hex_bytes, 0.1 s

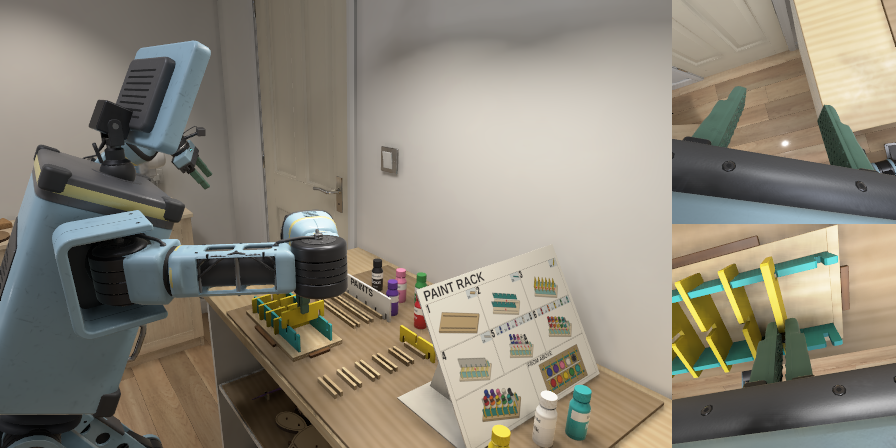R -90 550 1040, -1 100 0, 55 1 -84, 5. L -422 312 1470, 48 82 32, 13 29 -95, 70. Base. Camera 651, 0 30 95, 100 1 0

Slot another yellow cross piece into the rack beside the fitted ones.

801801848800800800FF48008008008008008005CC800800800
